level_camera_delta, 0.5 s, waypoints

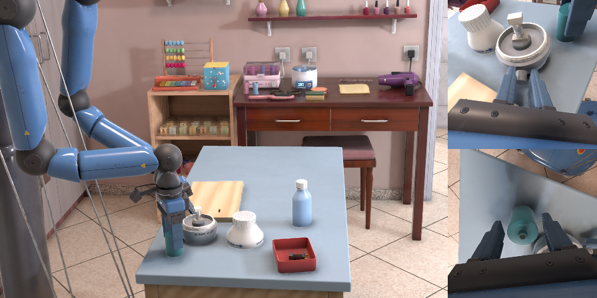R -167 787 1562, 0 100 0, -36 0 93, 64. L -133 797 1710, 46 50 -73, -88 35 -32, 23. Base. Camera 830, -1 33 94, 100 4 0

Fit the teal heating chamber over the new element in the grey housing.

R500502500499500500467 L500500500499500500477 B500499500
